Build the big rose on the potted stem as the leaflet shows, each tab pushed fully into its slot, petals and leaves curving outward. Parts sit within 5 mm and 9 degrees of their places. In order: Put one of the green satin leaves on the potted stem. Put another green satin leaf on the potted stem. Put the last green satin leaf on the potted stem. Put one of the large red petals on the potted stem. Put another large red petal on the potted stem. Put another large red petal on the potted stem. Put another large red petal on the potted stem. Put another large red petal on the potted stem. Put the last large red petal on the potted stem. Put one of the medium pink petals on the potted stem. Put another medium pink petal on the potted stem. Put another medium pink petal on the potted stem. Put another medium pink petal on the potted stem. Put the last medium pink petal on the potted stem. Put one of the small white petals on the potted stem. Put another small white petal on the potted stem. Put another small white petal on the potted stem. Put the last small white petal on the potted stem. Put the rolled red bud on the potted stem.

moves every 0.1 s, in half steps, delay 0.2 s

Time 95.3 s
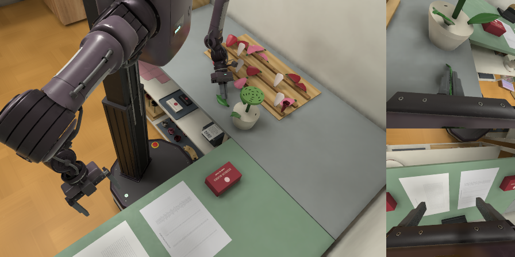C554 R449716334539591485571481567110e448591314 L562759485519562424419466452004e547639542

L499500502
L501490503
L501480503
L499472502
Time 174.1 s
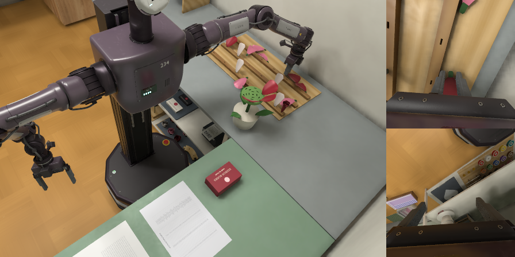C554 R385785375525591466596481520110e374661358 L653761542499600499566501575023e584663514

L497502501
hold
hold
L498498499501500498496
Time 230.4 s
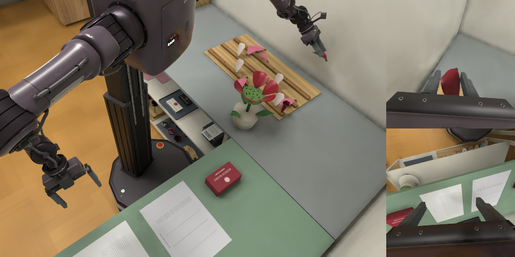C554 R430721340536591478582481554110e428598320 L675707521566556450447488416043e569622536

R497488501e495482501 L497484498e504486493
L498492496
R497498501
hold
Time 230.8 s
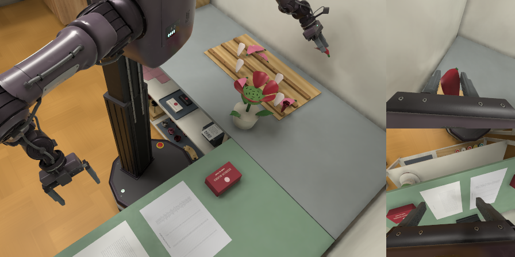C554 R430716340536591478582481555110e426592321 L675702521566556450447488416043e569616535

hold
hold
L481508505501486510505
L462522510502470520500
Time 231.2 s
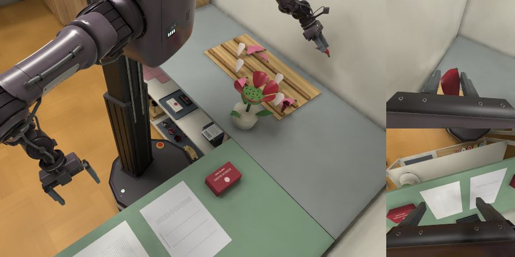C554 R430716340536591478582481554110e427592321 L675702521566556450447488416043e569616535

L446532513502458524500
L436538514503450530500
L431540515504448533500
L431542515504448533500
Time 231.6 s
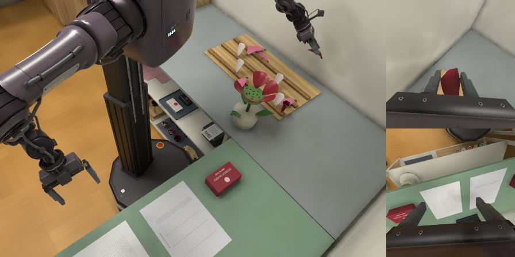C554 R430716340536591478582481554110e427592321 L666708524567567468472483405042e565609541

L434542515504448533500
L432544513504448533500
L431544515504448533500
L429544514504448533500
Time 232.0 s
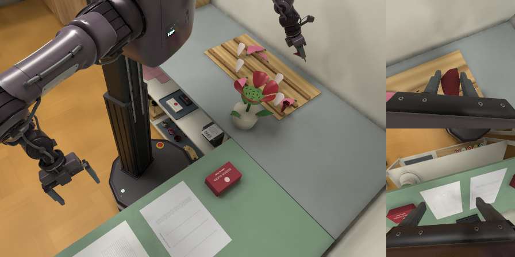C554 R430716340536591478582481554110e427592321 L651718527555583496516484403042e561606545

L427544513502448532500
L426546512502446532500
L426548512504446533500
L428550509504448533500
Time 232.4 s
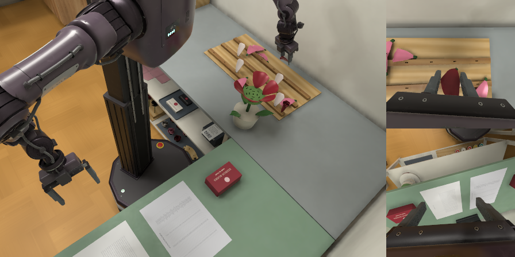C554 R430716340536591478582481554110e427592321 L635728531531594516555496417041e565608541

L426552508504448533500
L430554505503450530500
L445552503503462523500
L464544502501476514500
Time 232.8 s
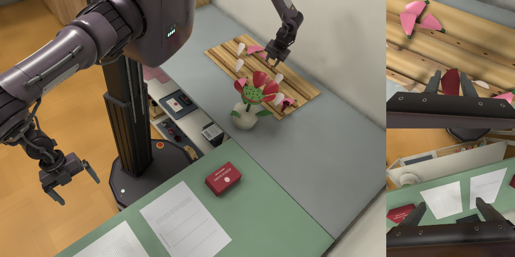C554 R430716340536591478582481554110e427592321 L621738533503597525580513442041e572615532

L480524502500488507500
hold
hold
hold
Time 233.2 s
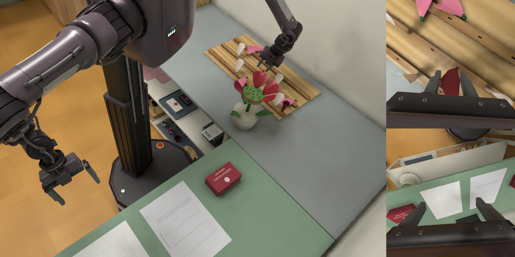C554 R430716340536591478582481554110e427592321 L613747533485596526588524460041e575624524

hold
hold
L500500500
L501500503
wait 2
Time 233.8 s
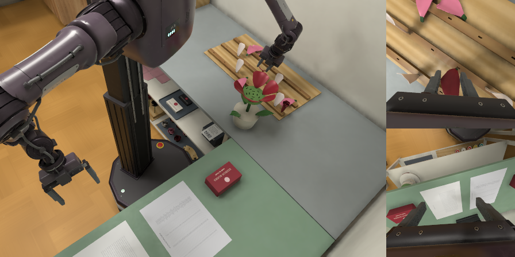C554 R430716340536591478582481554110e427592321 L613747533485596526588524460041e575624524

L498498499
hold
L498500499498496499500
L497506498496488495500
L497510498494486494500
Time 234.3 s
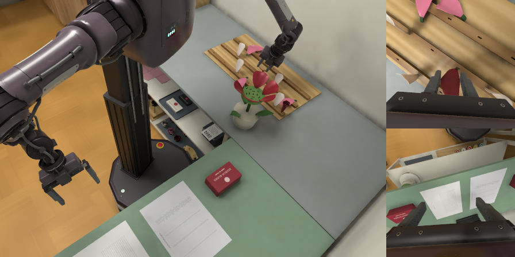C554 R430716340536591478582481554110e427592321 L613747533485596525588524460041e575624524

L499512497495492497500
L498510499498496499500
L498504499
L500504500
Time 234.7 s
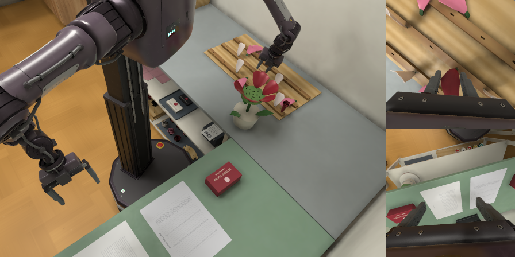C554 R430716340536591478582481554110e427592321 L613749533486597521592521466041e574626524

L497512501
L497518501
L499518502
L498514499
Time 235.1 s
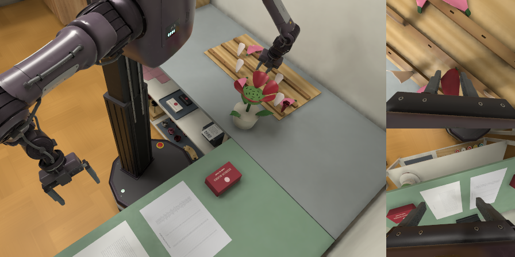C554 R430716340536591478582481554110e427592321 L613752533486597521592521467041e575627523

hold
hold
hold
L497500501498500499490
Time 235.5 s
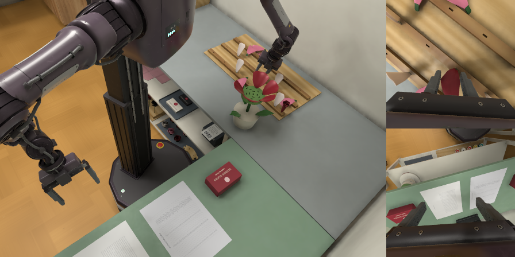C554 R430716340536591478582481554110e427592321 L613755533486597521592521467041e575630520

L498498499498500499540
L498498499500500500540
L498498499500500500540
L497498501500500500540
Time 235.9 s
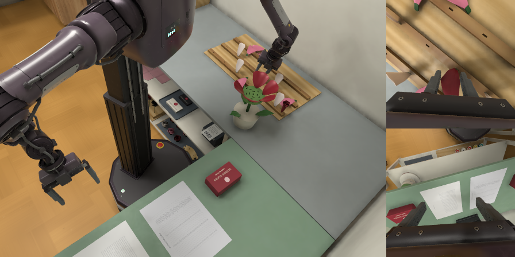C554 R430716340536591478582481554110e427592321 L613754532486597521592520466041e574629521

L497498501500500500540
L499500502500500500540
L499500502500500500540
L498498499500500500531
hold
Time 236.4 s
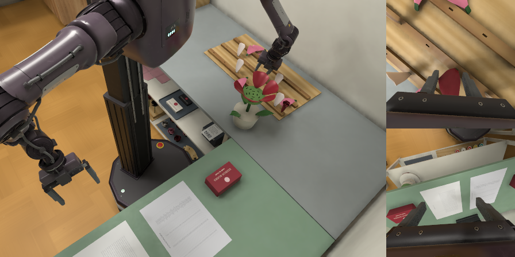C554 R430716340536591478582481554110e427592321 L613754533486597521592520466058e575630521

hold
L497496501
L501480498
L504462493e506470513
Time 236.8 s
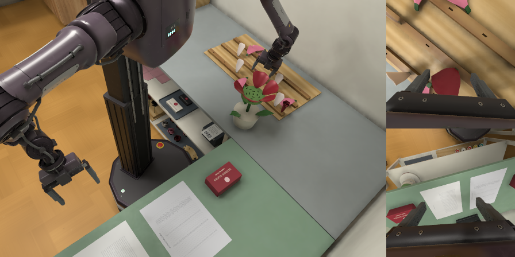C554 R430716340536591478582481554110e427592321 L613754532486597521592520466089e575630521

L505454491
L503456490499498497500
L499458490494488483500
L494460490490476466460
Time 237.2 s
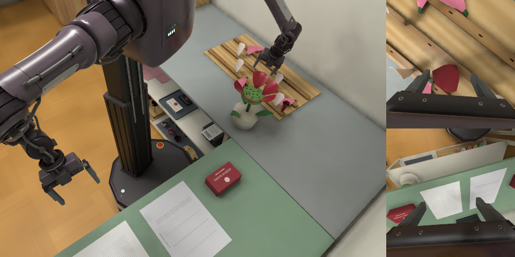C554 R430716340536591478582481554110e426592321 L614748531486597521592520466089e575624524

L493468489486470457460
L493478484484466451460
L493486484484464449500
L494492483484464449460
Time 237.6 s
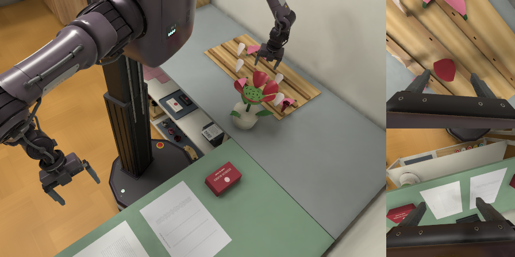C554 R430716340536591478582481554110e426592321 L613740529505599514598497481089e566613539

L493498484484464449460
L491502488484464449471
L492506490485464447500
L491512492486464448500
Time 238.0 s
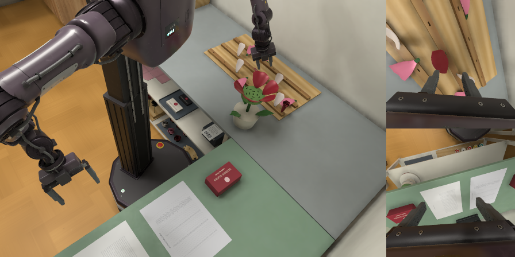C554 R430716340536591478582481554110e426592321 L612738525540591508591459511046e558607546

L490520494485466450500
L490526494487468451500e521594452
L490530497489472459500
L495530497491480472500
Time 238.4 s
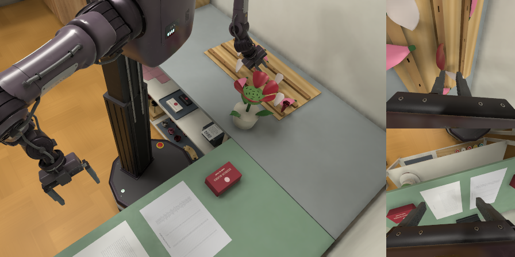C554 R430716340536591478582481554110e427591321 L611740523569571513562432539023e560617543

L495520497495490485500
L497506498
L497502501501500498500
hold
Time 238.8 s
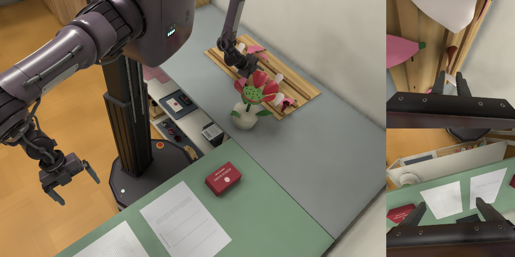C554 R430716340536591478582481554110e427591321 L609746522580556521539424552023e562633534

hold
L514508504502502501500
L526516506501502503500
L526518506501502503500
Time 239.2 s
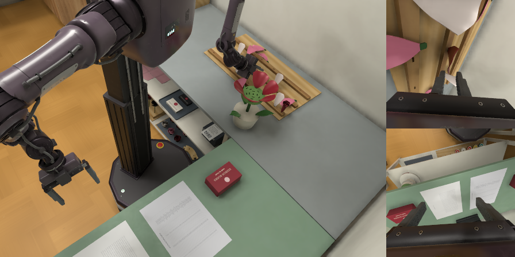C554 R430716340536591478582481554110e427592321 L609746522581555521538424552023e562634534

L520516505
L516512505
L510508506
hold
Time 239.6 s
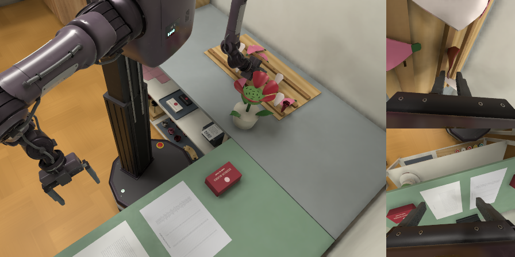C554 R430716340536591478582481554110e427592321 L615750523580556521540424551023e562635532

L500500500
L500500500500500500477
hold
hold
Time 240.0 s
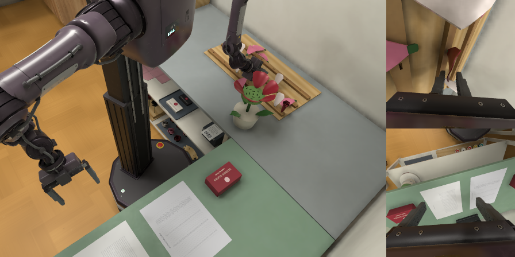C554 R430716340536591478582481554110e426592321 L616751524580556521540424551023e562636532

L497498501
hold
hold
L498496503
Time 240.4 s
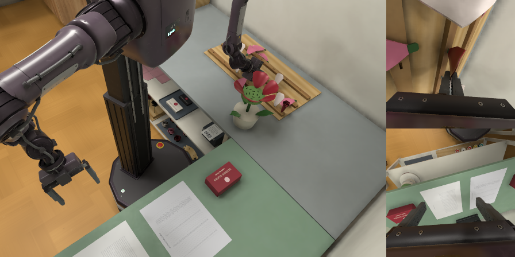C554 R430716340536591478582481554110e426592321 L617751523580556520540424551003e562636532

L498486503
L499474502
L499466502
L500466500
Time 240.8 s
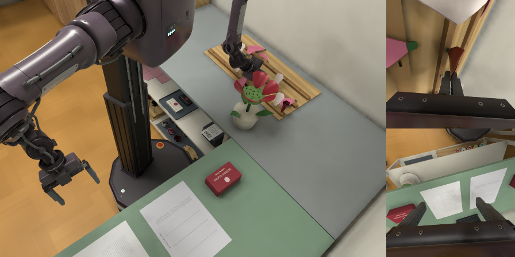C554 R430716340536591478582481554110e426592321 L616749523580556520540424551003e562635532

L500480500
L500492500
L498498499
hold
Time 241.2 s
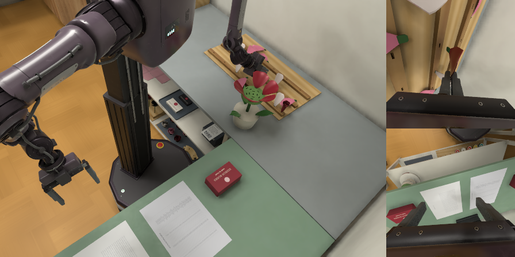C554 R430716340536591478582481554110e426592321 L616744523580556521540424551002e562630535

hold
hold
hold
L496500502
hold
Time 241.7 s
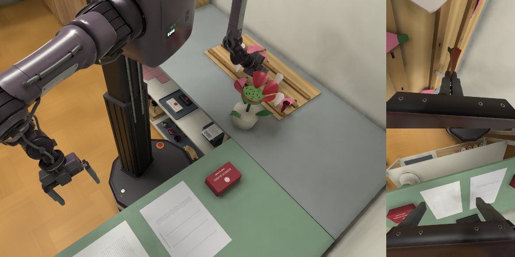C554 R430716340536591478582481554110e427592321 L616744523580556521540424551002e562630535

hold
hold
L493466489499508502500
L485430478498518503500
L475410464498528503500
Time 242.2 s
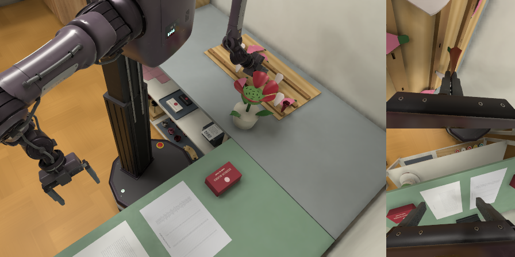C554 R430716340536591478582481554110e426592321 L616744524580556521540424551002e562630535

L464402451497540505500
L460400442496548507500
L455402434496552507500
L449408429496556507500
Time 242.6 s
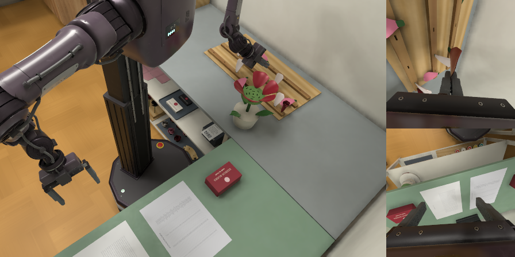C554 R430716340536591478582481554110e426592321 L611726516580560503553426542002e559614545

L447410425497558510500e432402530
L441416422496562511500
L435422418496566511500
L432432418496568511500
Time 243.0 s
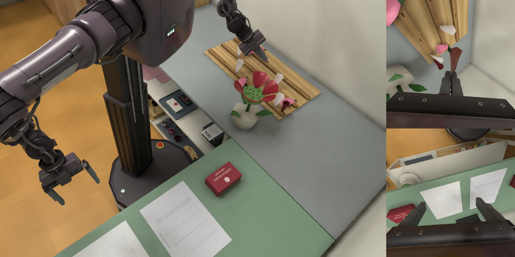C554 R430716340536591478582481554110e427592321 L600705501571564471570431518002e547593553

L431444420495568513500
L428464421495568513500
L429486424495566513500
L434524434496560511500
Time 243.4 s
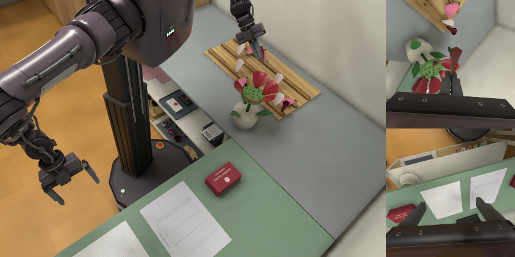C554 R430716340536591478582481554110e427592321 L586690483542568440576437482002e536576553

L445556447497552510500
L466568466498534508500
L485560486500514504500
L492534498
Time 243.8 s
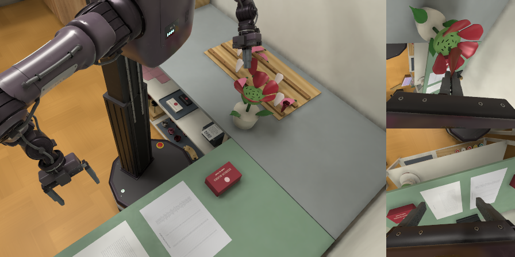C554 R430716340536591478582481554110e427592321 L571695468506568427565442451002e544582552

L495510501501500498500
hold
hold
L497506501
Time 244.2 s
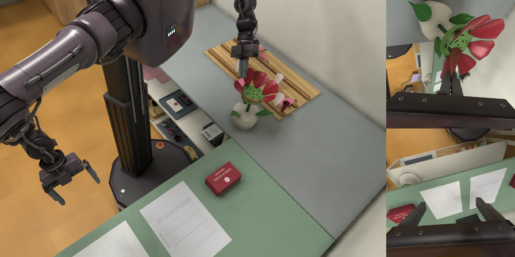C554 R430716340536591478582481554110e427592321 L570703466500568427563443447002e549590551

L497514501501500498500
L499518502
L499518502
L497516501
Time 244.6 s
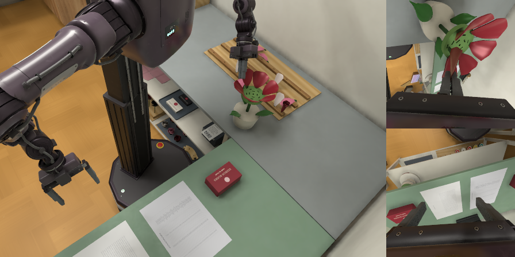C554 R430716340536591478582481554110e427592321 L569705466501568427563443447002e550591551

L497514501
L497508501
hold
L500504500
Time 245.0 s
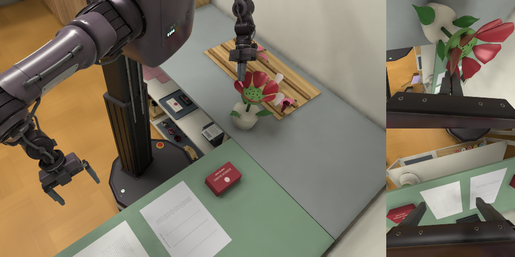C554 R430716340536591478582481554110e427592321 L569708466501568427563443447002e551594551

hold
hold
L500500500
L499498502499500502529
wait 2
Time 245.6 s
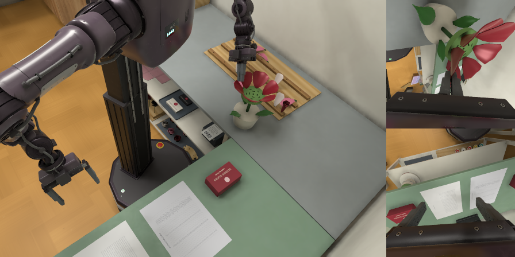C554 R430716340536591478582481554110e427592321 L569708466501568427562442447002e551594551

hold
hold
hold
hold
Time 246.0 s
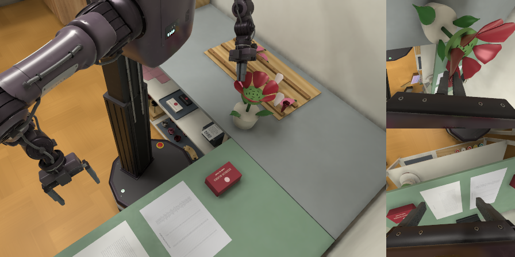C554 R430716340536591478582481554110e427592321 L569708466501568427563443447016e551594551

hold
L499496502
L498486515
L497474529
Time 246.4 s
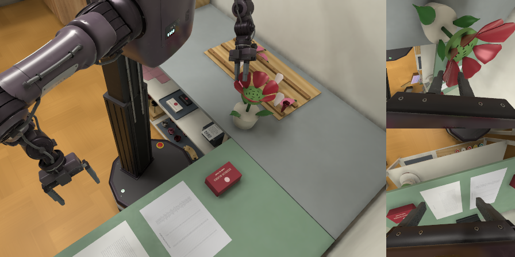C554 R430716340536591478582481554110e427592321 L569708466501568427563443447031e551594551

L497470533
L496470535501500498500
L493470540504498498500e470458503
L492480546509496496540e467458504
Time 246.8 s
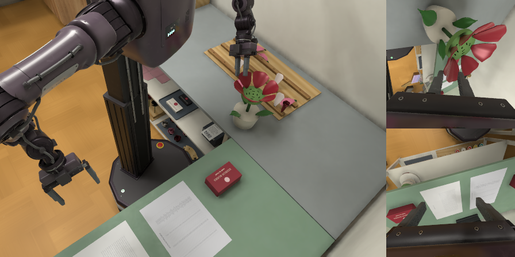C554 R430716340536591478582481554110e427592321 L569704471501568427563443447031e548588552

L491512559526492487540
L489544575544486477540
L494562573549482471539
L502570568552482470500
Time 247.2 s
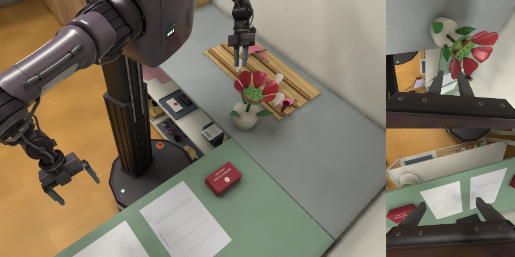C554 R430716340536591478582481554110e427592321 L568701482507575435562445444033e543579552

L507576564554482471500
L511576560554480471500
L516578556554480471500
L518578552555480470500
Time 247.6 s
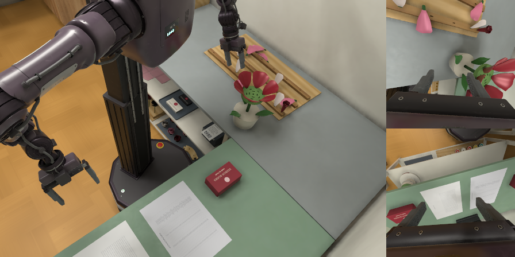C554 R430716340536591478582481554110e427592321 L568714495530589465559454433072e547586552

L520580549555480470500
L523582544554480471500
L528584535553480473500
L531584527550482474500
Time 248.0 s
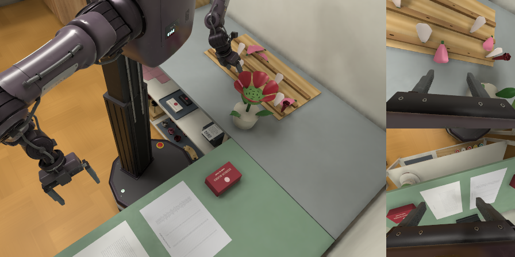C554 R430716340536591478582481554110e427592321 L573734509554583513561471426072e556615546

L530570515537488480500
L525552505521492487500
L513528501511494493500
hold
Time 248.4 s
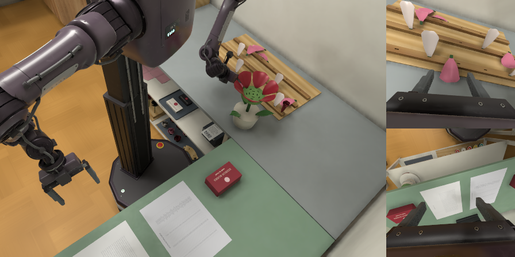C554 R430716340536591478582481554110e427592321 L579751515564561546566486426072e557644530

L500500500
hold
hold
hold
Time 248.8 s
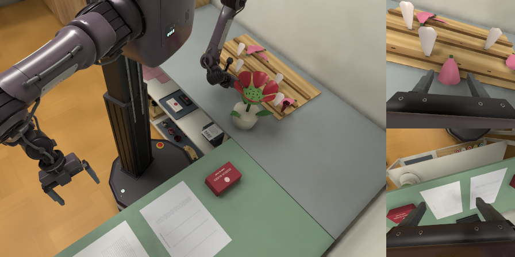C554 R430716340536591478582481554110e427592321 L581755515565557550567487427072e555648526

L502500501
hold
hold
hold
L505514507500504500500
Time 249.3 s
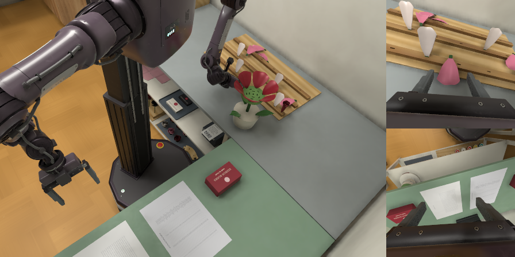C554 R430716340536591478582481554110e427592321 L581755515565557550567487427072e555648527

L508526514502506501500
L509526512
L508524510
L506518506499500502500
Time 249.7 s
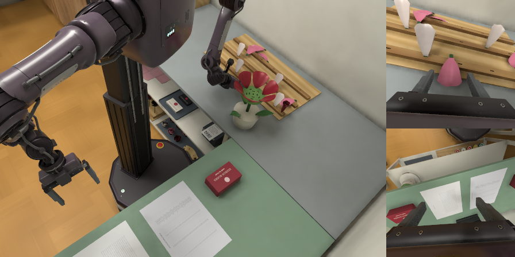C554 R430716340536591478582481554110e427592321 L583759517566557549565488425072e554650526

L503512506
L502506504
hold
hold
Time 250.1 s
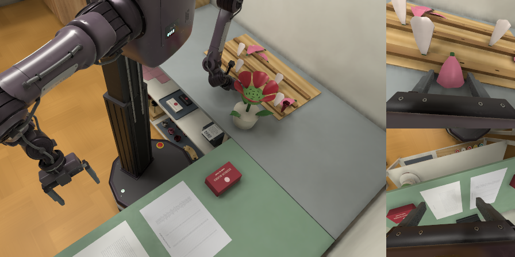C554 R430716340536591478582481554110e427592321 L584762518566557549566488425072e551652526

L499500502500500500463
hold
hold
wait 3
L499498502
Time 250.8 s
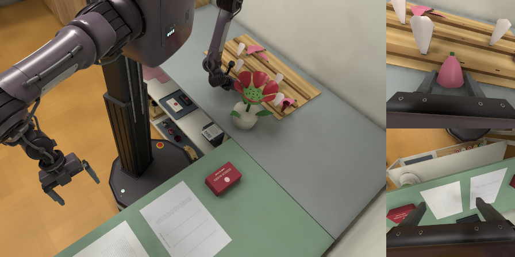C554 R430716340536591478582481554110e427592321 L584762518566557549566489425060e551652526

L499486502
L499474502
L499466502
L500464500
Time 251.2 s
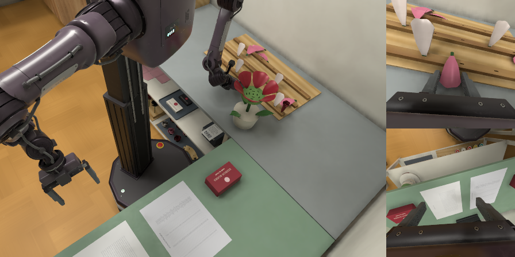C554 R430716340536591478582481554110e427592321 L584760518566557549565489425045e552651527

L499476502
hold
hold
L499500502500500500496
